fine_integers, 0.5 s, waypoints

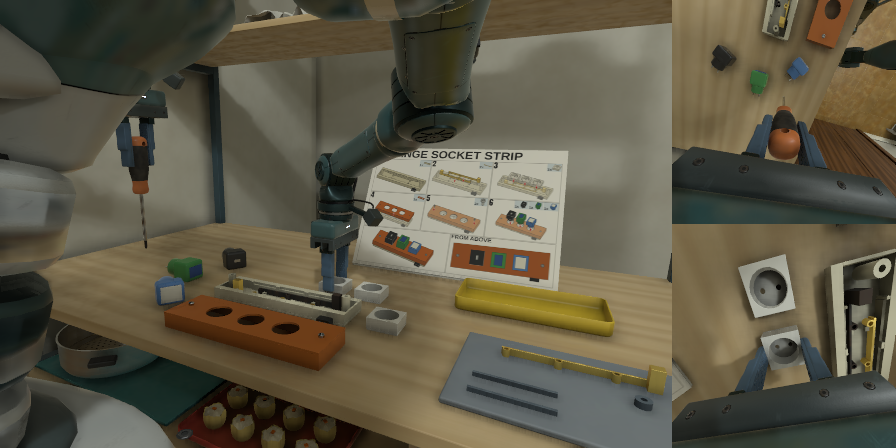R 572 -59 21, 0 0 -100, -98 21 0, 45. L 478 281 246, 0 -2 -100, -99 15 0, 33. Base. Camera -140 -244 281, 95 25 -20, 25 -97 1
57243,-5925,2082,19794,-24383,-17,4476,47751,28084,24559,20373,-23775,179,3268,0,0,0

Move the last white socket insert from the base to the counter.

57220,-5902,2063,19802,-24384,-50,6349,47752,28092,24546,20369,-23774,174,0,-19,-11,-1
